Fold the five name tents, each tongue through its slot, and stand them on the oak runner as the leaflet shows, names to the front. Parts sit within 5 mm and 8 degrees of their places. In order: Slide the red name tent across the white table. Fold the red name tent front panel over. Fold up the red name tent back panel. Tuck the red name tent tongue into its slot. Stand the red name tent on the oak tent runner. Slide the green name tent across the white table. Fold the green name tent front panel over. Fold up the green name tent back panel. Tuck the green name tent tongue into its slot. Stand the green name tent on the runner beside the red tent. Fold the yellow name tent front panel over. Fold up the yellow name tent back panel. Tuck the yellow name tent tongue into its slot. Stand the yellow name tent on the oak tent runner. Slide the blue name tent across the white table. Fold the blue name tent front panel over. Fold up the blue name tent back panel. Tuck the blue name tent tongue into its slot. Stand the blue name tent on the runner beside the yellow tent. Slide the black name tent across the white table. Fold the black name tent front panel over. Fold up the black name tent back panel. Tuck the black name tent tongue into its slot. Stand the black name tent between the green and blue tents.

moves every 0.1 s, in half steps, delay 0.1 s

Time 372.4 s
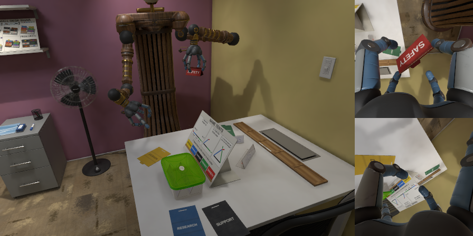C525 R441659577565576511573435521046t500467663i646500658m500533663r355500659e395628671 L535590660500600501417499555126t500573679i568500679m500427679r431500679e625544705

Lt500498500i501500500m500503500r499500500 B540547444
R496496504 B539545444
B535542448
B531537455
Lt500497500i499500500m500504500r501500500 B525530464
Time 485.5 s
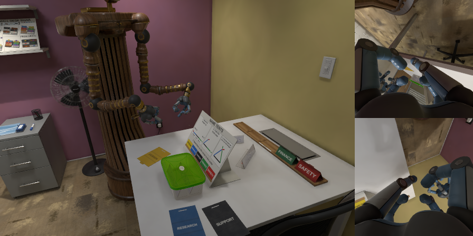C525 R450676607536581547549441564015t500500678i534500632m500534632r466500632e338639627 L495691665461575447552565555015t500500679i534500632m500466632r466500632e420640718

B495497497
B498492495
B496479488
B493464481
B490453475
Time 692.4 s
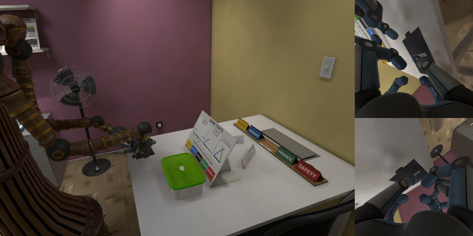C525 R434686532473581552462442572014t500500679i535500632m500534632r466500632e357634456 L420687552573568503444563447019t500504681i535500632m500465632r466500632e264639552

R502458473501516503500 L493462508t500496498
R502508482 L496508505
R501548492500502500500 L497546501
R499560497 L498560499
R498560499500500500500 L498558499
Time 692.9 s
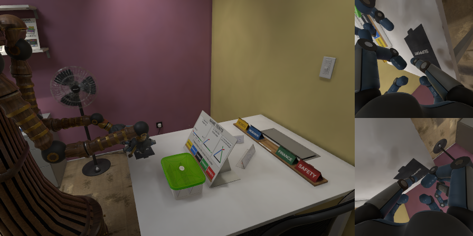C525 R435689528477581554468441574014t500500679i535500632m500534632r466500632e353635454 L419691553573568504444563447015t500500679i535500632m500465632r466500632e264639552

R498560499 L498556499
R498548499 L496548501
R496524499 L496524501
hold
L498498499
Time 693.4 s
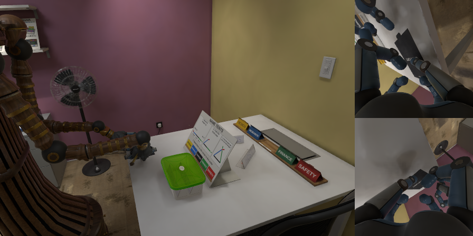C525 R435699528476581554468441574014t500500679i535500632m500534632r466500632e353635454 L419701553573568504444563447015t500500679i535500632m500465632r466500632e264639552

hold
R498500499
R498506499 L499502497
R496510501 L499510496
R492514506 L499520497
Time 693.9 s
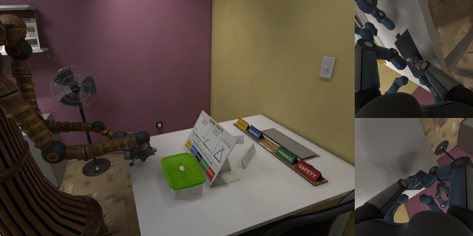C525 R435701528477581554468441574014t500500679i535500632m500534632r466500632e353635454 L419702553573568503444563447015t500500679i535500632m500465632r466500632e264639552

R492516512 L498522499
R491518514 L497516501502500501500
R491516514
R491510514 L499504502500500500500t500505503
R493502517t500497501 L499504502
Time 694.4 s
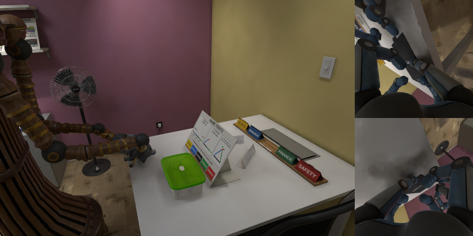C525 R433705532477581554468441574011t500503677i535500632m500534632r466500632e353635455 L419705552573568504444563447011t500496676i535500632m500465632r466500632e265639552

R493500515t500496502 Lt500507504
R494500513t500495503
R493502510 Lt500508504
R493500508t500495503 Lt500509504
R494492505 Lt500510505
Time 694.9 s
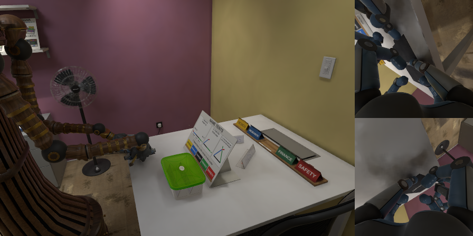C525 R432705534477581554468441574013t500502678i535500632m500534632r466500632e353635455 L419705553573568504444564447011t500496676i535500632m500465632r466500632e265639552

R494488505t500495503 Lt500510506
R495488503 Lt500509505
R496488501t500497501 Lt500511506
R497484501500496500500t500500499 Lt500510505
R499482504500492500500t500498501 Lt500512506
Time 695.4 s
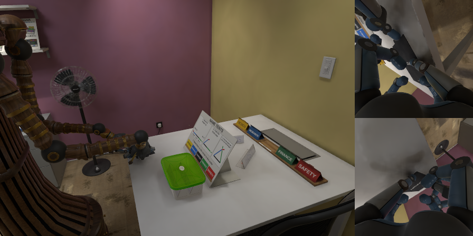C525 R431701535476581554467441574019t500496681i535500632m500534632r466500632e353635456 L420705553573568504444564447012t500497677i535500632m500465632r466500632e265639552

R498480506500492500500t500504498
R498478508500492500500
R497476510500492500500 Lt500513506
R494478511500492500500 L496504499
R491480514500492500500 Lt500514506
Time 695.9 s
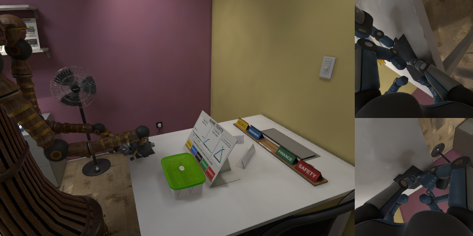C525 R431696537473581552462441572015t500500679i535500632m500534632r466500632e355635457 L420704553573568504444564447013t500498677i535500632m500465632r466500632e265639552

R495484509500492500500 L496504499
R505496491500492500500 L496502499
R512512475500492500500 L497502497t500511505
R517528466500492500500 L497502497t500511505
R515536473500492500500 Lt500511506
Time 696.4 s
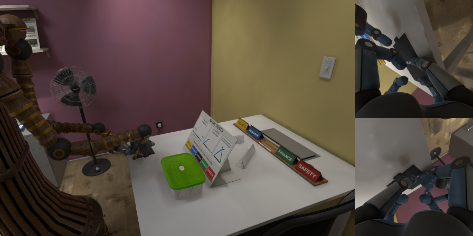C525 R432697534468581549456442568014t500500679i535500632m500534632r466500632e359633457 L420704553573568504444564447016t500501678i535500632m500465632r466500632e265639552

R508536496500492500500 Lt500509505
R500528513500494500500 L496506499t500508505
R497514510 Lt500510505
hold
hold
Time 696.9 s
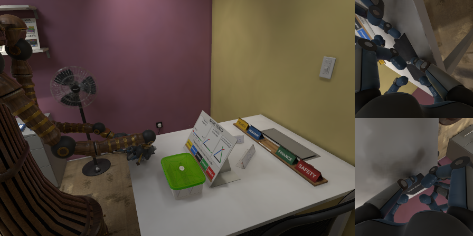C525 R433704534466581548453441566015t500500679i535500632m500534632r466500632e363632458 L420704553573568504444564447016t500501679i535500632m500465632r466500632e265639552

Lt500510505
R500486500500502500500 L496492499
R497452501500508500500 L497462497
R496426501500514500500 L499432497499498502500
R496418499500516500500 L498418499t500495498
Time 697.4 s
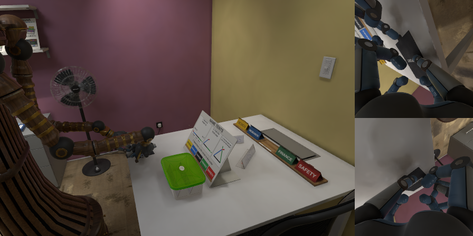C525 R434694534469581550457441569015t500500679i535500632m500534632r466500632e360633457 L420696553573568504444563446025t500510684i535500632m500465632r466500632e264639552

R498420493500514500500 L497424501500498500500t500491496
R502430482500514500500 L496434505t500491496
R504458474500514500500 L494460506502498501500
R502508480 L494508505
R501548490501502503500 L497546501
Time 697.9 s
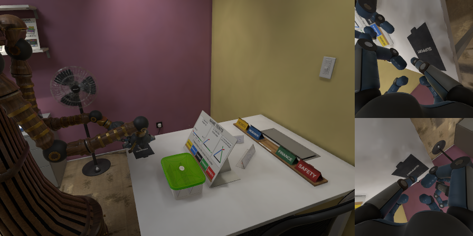C525 R434682530476581553466442574015t500500679i535500632m500534632r466500632e354635455 L418684554572569506444563446015t500500679i535500632m500465632r466500632e263639552

R501562498 L500560500
R498560499 L498558499
R496558499 L496556501
R498548499 L496548501
R498524499 L498524499
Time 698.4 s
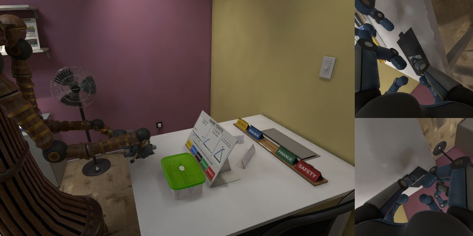C525 R435698529475581554466441573015t500500679i535500632m500534632r466500632e355635455 L419700554572569506444563446015t500500679i535500632m500465632r466500632e264639552

R498506499 L498504499
hold
R498498499
hold
hold
R497502497 L498502499
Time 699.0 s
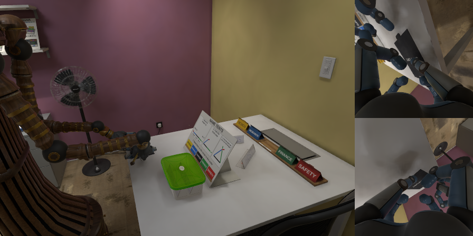C525 R435699529476581553466441574015t500500679i535500632m500534632r466500632e354635455 L419701554572569506444563446015t500500679i535500632m500465632r466500632e264639552

R495508496 L496504499499498497500
R493514502 L496514499
R491516508 L498524499
R492518512 L498520499
R493518515 L498510499
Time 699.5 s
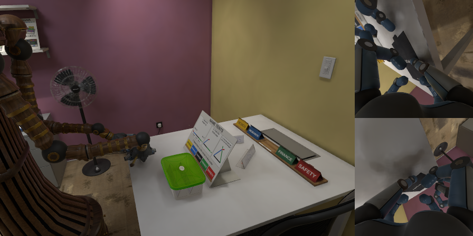C525 R433704530475581553466441573015t500500679i535500632m500534632r466500632e354635455 L418705553573568506446564445012t500497677i535500632m500465632r466500632e264639552

R491512516 Lt500502501
R491504516 L497504501t500506503
R491502516 Lt500507503
R491500514t500496502 Lt500504502
R493502510 Lt500507503
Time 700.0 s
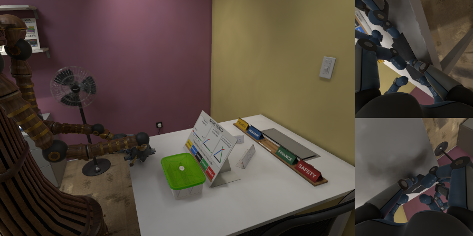C525 R432705534476581553466441574012t500502677i535500632m500534632r466500632e354635456 L418705553573568506446564445010t500495676i535500632m500465632r466500632e264639552

R493502508t500495502 Lt500508504
R494496505t500495503 Lt500509505
R495488503 Lt500510505
R495486503 Lt500508505
R497488501t500498501 Lt500509505
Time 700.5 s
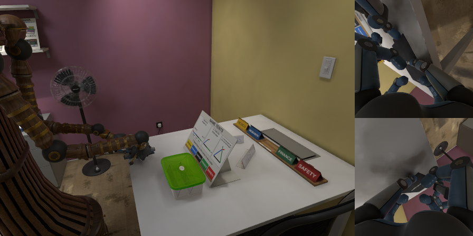C525 R431703535476581553466441574017t500497680i535500632m500534632r466500632e353635456 L418705554573568506446564445011t500496676i535500632m500465632r466500632e264639552

R497486501500498500500t500501500 Lt500510506
R497484503500494500500 Lt500511506
R496480505500492500500t500501500 Lt500512506
R496478507500492500500t500504498 Lt500513506
R495478509500492500500t500505497 Lt500513507
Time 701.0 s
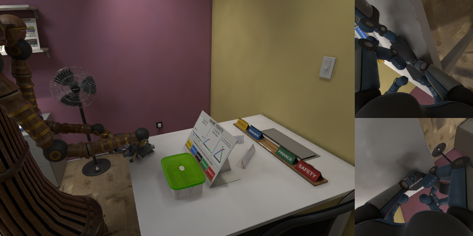C525 R431699536473581552462442572019t500496681i535500632m500534632r466500632e355635456 L418705554573568506446564445012t500497677i535500632m500465632r466500632e264639552

R494478511500492500500t500504497 L499504497
R491480514500492500500 L499504497t500514507
R491480514500492500500 L497502497
R499490502499492502500t500502499
R509504484500492500500 L497502497t500513506
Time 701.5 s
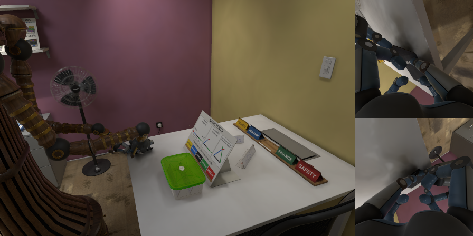C525 R430694539469581549457442569016t500499679i535500632m500534632r466500632e358634458 L419704554574567506446564445015t500500678i535500632m500465632r466500632e264639552

R515520471502492501500 L497502497
R517532466502492501500
R514536483500492500500t500499501
R504534508498492499500
R496522511498494499500
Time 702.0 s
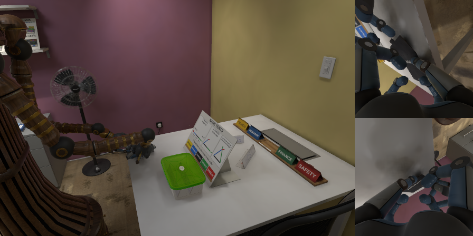C525 R433703534465581547452441565015t500500679i535500632m500534632r466500632e363632458 L419704554573568506446564445016t500501679i535500632m500465632r466500632e264639552

R498506506
Lt500510505
L497506497
hold
R498498508500498500500
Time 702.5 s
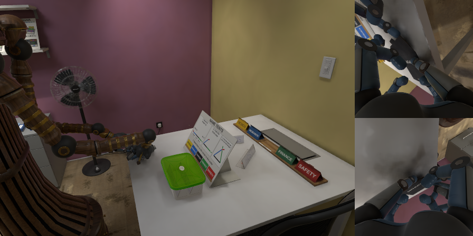C525 R433703535465581547451442565015t500500679i535500632m500534632r466500632e364631459 L419704554574567506446564445015t500500679i535500632m500465632r466500632e264639552

R495496517500494500500 Lt500510504
R500482525500492500500
R509464532500492500500 Lt500512505
R512458535t500501499 Lt500511505
R509462538
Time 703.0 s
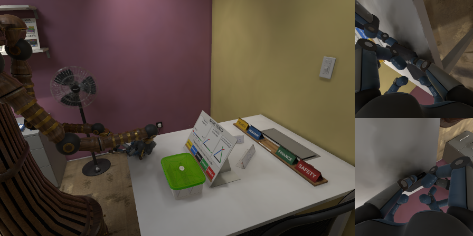C525 R434698542462581544448442562016t500499679i535500632m500534632r466500632e369628462 L419704554573568506446564445016t500501679i535500632m500465632r466500632e264639552

R505468544 Lt500510505
R502476547t500502499
R500484546 Lt500509505
R495492542
R492498533
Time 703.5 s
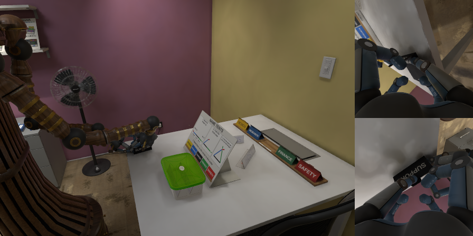C525 R435692554462581544448442562014t500500679i535500632m500534632r466500632e374625468 L419704554573568506446564445015t500500679i535500632m500465632r466500632e264639552

R488500525
R487498521501498498500 Lt500511505
R487494521
R489492522500498500500
R486494523
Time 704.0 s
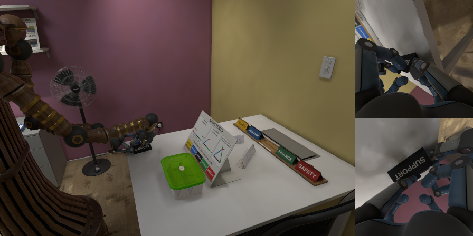C525 R432691561462581544447442562014t500500678i535500632m500534632r466500632e374624470 L419704554574567506446564445015t500500679i535500632m500465632r466500632e264639552

R487498521
R490504520 Lt500510504
R491508514t500499501
R495508509t500498501
R497508503495502496500 Lt500509504
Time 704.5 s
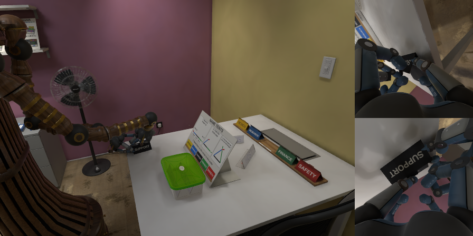C525 R430693566461581544447442561012t500502678i535500632m500534632r466500632e375624473 L419704554573568506446564445016t500501678i535500632m500465632r466500632e264639552

R497506501488506492500
R496504501483508488500t500497502
R495500503483506488500t500497502 Lt500508505
R496500501488504492500t500497502
R498500499
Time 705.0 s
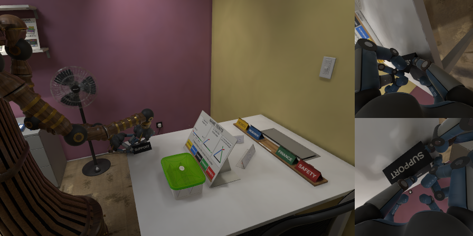C525 R430694566471589534446455571015t500500679i535500632m500534632r466500632e372625473 L419704554573568506446564445015t500500679i535500632m500465632r466500632e264639552

R498492499503498503500 Lt500509504
R501478498510496507500 L497502497
R507466485511496506500t500498501 L496500499
R513458473511496506500t500501499 L497500497
R521464452512496508500 L497500497
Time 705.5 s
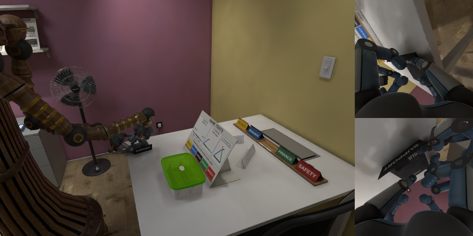C525 R431687563466585539446448566016t500498680i535500632m500534632r466500632e373625471 L419703554573568506446564445017t500502679i535500632m500465632r466500632e264639552

R529476436512494508500 L497500497
R521488452509496505500
R508496482
hold
R497498501499500502500 Lt500505503
